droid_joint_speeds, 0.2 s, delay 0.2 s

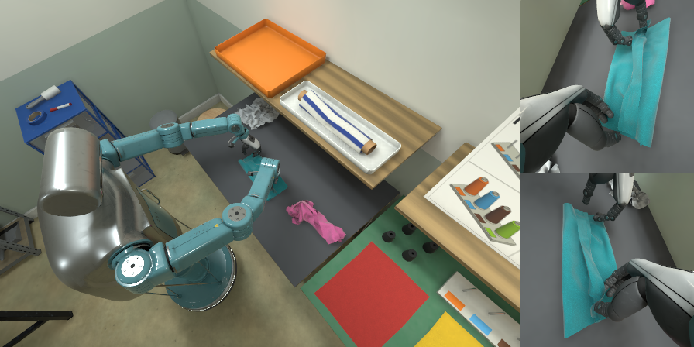R joints 84 10 -99 46 89 -55 -3, 604 -96 35, -26 -21 -94, 72 60 -34, 22, tips 15 29 124, 21 66 125, 4 67 125. L joints 74 7 -66 36 64 -66 -16, 623 122 36, -26 22 -94, -72 61 34, 28, tips 15 -25 124, 22 -68 126, 4 -68 125. Torso joints 296. Base. Camera 343 -572 1073, 21 47 -86, 79 -60 -13

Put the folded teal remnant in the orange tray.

[0.01, 0.01, 0.02, 0.01, 0.01, 0.00, -0.01, 0.70, 0.000, 0.000, 0.000, 0.000, 0.000, 0.000, 0.000, 0.000, 0.000, 0.00, 0.02, 0.01, 0.05, 0.00, 0.00, 0.02, 0.70, 0.000, 0.000, 0.000, 0.000, 0.000, 0.000, 0.000, 0.000, 0.000, 0.000, 0.000, 0.000, 0.00]
